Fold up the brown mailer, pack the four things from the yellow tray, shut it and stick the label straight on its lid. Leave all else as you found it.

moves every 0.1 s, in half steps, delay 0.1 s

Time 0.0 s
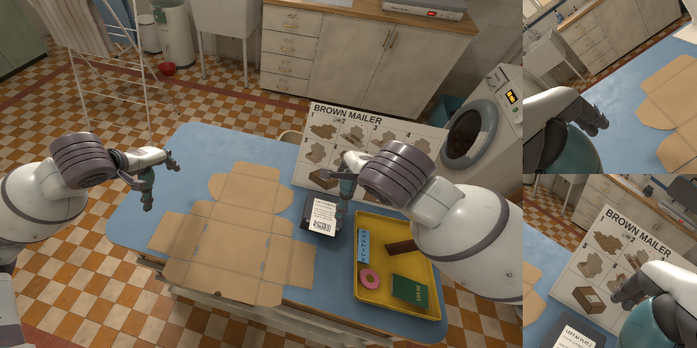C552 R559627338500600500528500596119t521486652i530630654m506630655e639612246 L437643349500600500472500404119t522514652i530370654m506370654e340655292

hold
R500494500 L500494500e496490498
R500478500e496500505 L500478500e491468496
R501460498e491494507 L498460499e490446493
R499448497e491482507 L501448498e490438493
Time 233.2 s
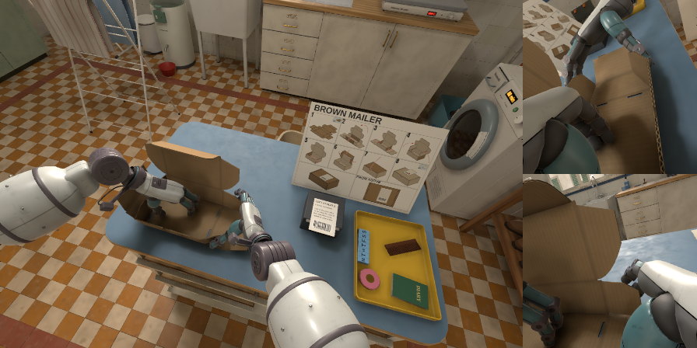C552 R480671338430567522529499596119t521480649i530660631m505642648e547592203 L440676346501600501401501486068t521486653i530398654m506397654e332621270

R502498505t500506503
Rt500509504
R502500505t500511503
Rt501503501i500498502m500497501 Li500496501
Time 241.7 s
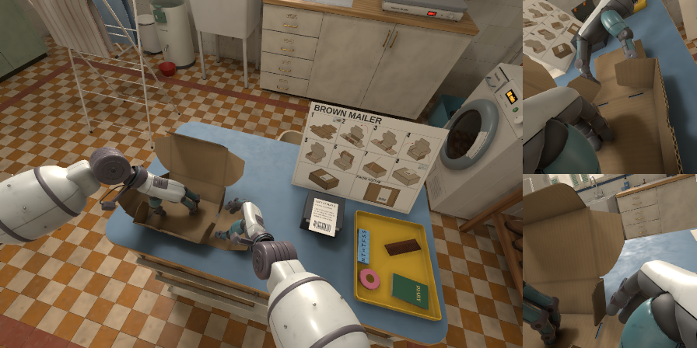C552 R481672338430567522529499596071t521513653i530604655m506604654e546593202 L441676347500600500401500486070t522487653i530395654m506399654e332620270

hold
L497504501i500502500m500499500
Lt500499500
Lt500502500
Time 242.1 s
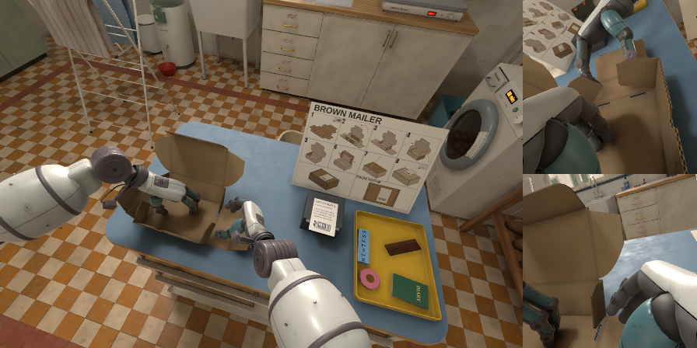C552 R482671339430567522529499596071t521513653i530604655m506604654e547592202 L441676347500600500401500486064t522483653i530397654m506400654e332620271

R487506499 L497516497t500504500i500500501m500498500
R477508499499500502500 L493528495498502499500
R479508498 L492528494i500499500
R511502500500500500500 L500500500499500502500
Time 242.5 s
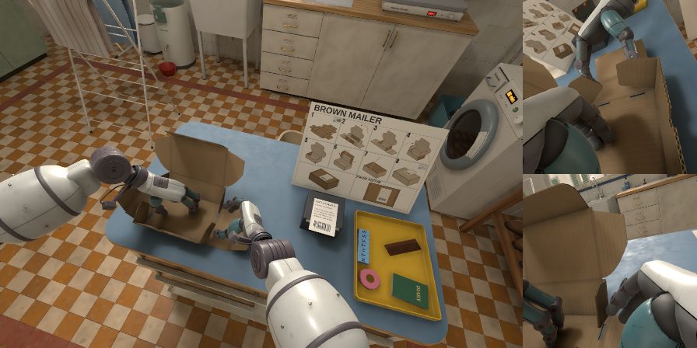C552 R480671339429567522529499596071t521513653i530604655m506604654e546592203 L441676347501600501401501486066t522484653i530399655m506398654e332620270

L504500502t500504500
hold
Lt500501500
hold
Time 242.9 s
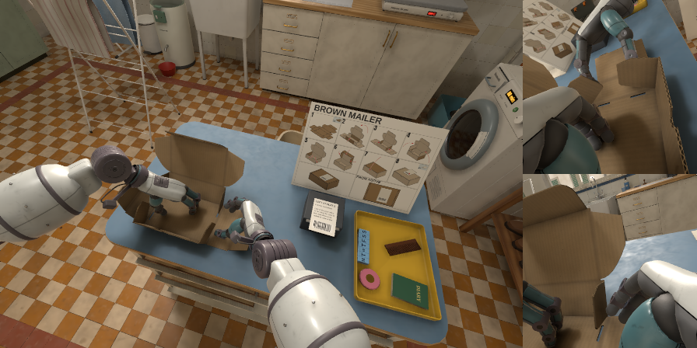C552 R481671339429567522529499596071t521512653i530604655m506604654e547592203 L441676348500600500401500486069t521487653i530397654m506398654e333620271

R496504498 L497504497t500499500
R487508499498500499500 L493518495
R479510498 L491532492
R493508495 L491530492
